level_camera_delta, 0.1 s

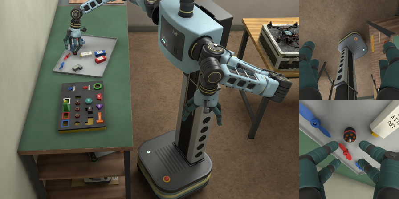R -435 1142 1611, -21 94 -27, 78 0 -63, 34, tips 19 -25 131, 19 25 131, -19 24 131, -19 -24 131. L 222 872 815, 0 100 0, -99 0 15, 112, tips 19 66 131, 19 -66 131, -19 -66 131, -19 66 131. Base. Camera 2046, 2 70 72, 100 -3 0

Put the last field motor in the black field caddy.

R501500498500500500501i500501500m500500500r500500500 L500500500
